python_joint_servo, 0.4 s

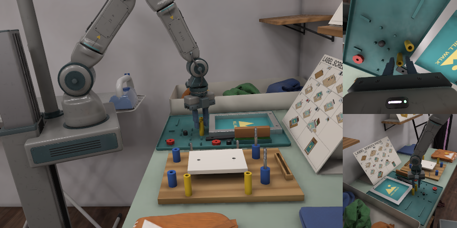R joints 6 35 0 121 0 23 72, 482 -40 851, 0 0 -100, 98 21 0, 30. Torso joints 542. Base. Camera 148 -1045 1256, 20 93 -32, 96 -25 -10
arm.servo_j([0.097, 0.615, 0.001, 2.119, 0.007, 0.408, 1.256])
arm.gripper.move(0.030)
torso.move(0.542)
base.move(0.000, 0.000, 0.000)

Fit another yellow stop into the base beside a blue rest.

arm.servo_j([0.096, 0.616, 0.001, 2.118, 0.007, 0.408, 1.256])
arm.gripper.move(0.000)
